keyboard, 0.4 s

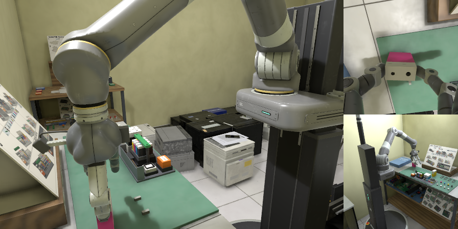R -151 297 410, 0 100 2, -27 -2 96, 49, tips 0 -37 175, 30 113 167, 0 34 177, -30 112 167. Camera 394, -1 28 96, 100 3 0

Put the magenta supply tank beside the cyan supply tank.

> a5 r73 w60 e10 x15 index 0 -10 6 ring 0 -10 6
